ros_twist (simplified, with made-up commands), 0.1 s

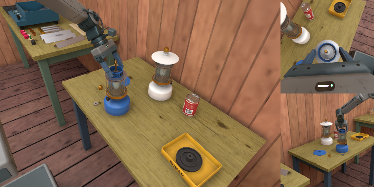R 634 1 226, 23 -49 -84, -90 -44 1, 79. Base. Camera 257 -586 661, 52 58 -63, 77 -64 5

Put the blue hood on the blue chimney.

twist: {linear: {x: -0.047, y: 0.114, z: 0.068}, angular: {x: 0.00, y: 0.00, z: 0.00}}
gripper: {position: 0.079}
cmd_vel: {linear: {x: 0.000, y: 0.000}, angular: {z: 0.00}}
